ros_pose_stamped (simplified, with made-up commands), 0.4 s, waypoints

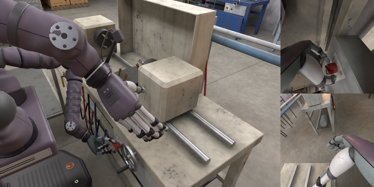R 419 -466 972, 73 4 -68, -19 -95 -25, 114, tips 15 -24 137, 21 109 141, 4 109 141, -13 110 136, -28 111 118. L 450 -113 457, 67 -73 15, 0 21 98, 25, tips 14 -13 139, 16 -69 141, 7 -37 68, -9 -36 59, -23 -35 53. Camera 175 -791 1301, 44 69 -57, 84 -54 0
right_pose: {position: {x: 0.4189, y: -0.4662, z: 0.9717}, orientation: {x: -0.907, y: 0.137, z: -0.390, w: 0.080}}
right_gripper: {position: 0.1142}
right_thumb: {thumb_x: 0.0151, thumb_y: -0.0244, thumb_z: 0.1374}
right_index: {index_x: 0.0211, index_y: 0.1092, index_z: 0.1406}
right_middle: {middle_x: 0.0039, middle_y: 0.1095, middle_z: 0.1405}
right_ring: {ring_x: -0.0126, ring_y: 0.1100, ring_z: 0.1359}
right_little: {little_x: -0.0281, little_y: 0.1111, little_z: 0.1182}
left_pose: {position: {x: 0.4500, y: -0.1132, z: 0.4573}, orientation: {x: 0.588, y: 0.279, z: 0.224, w: 0.725}}
left_gripper: {position: 0.0251}
left_thumb: {thumb_x: 0.0142, thumb_y: -0.0126, thumb_z: 0.1393}
left_index: {index_x: 0.0158, index_y: -0.0688, index_z: 0.1408}
left_middle: {middle_x: 0.0066, middle_y: -0.0366, middle_z: 0.0683}
left_ring: {ring_x: -0.0094, ring_y: -0.0358, ring_z: 0.0594}
left_little: {little_x: -0.0231, little_y: -0.0345, little_z: 0.0534}

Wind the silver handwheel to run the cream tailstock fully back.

right_pose: {position: {x: 0.4188, y: -0.4663, z: 0.9717}, orientation: {x: -0.907, y: 0.137, z: -0.390, w: 0.080}}
left_pose: {position: {x: 0.4056, y: -0.1383, z: 0.4490}, orientation: {x: 0.609, y: 0.261, z: 0.195, w: 0.723}}
left_gripper: {position: 0.0243}
left_thumb: {thumb_x: 0.0149, thumb_y: -0.0133, thumb_z: 0.1393}
left_index: {index_x: 0.0146, index_y: -0.0665, index_z: 0.1408}
left_middle: {middle_x: 0.0066, middle_y: -0.0349, middle_z: 0.0794}
left_ring: {ring_x: -0.0089, ring_y: -0.0322, ring_z: 0.0701}
left_little: {little_x: -0.0223, little_y: -0.0311, little_z: 0.0629}
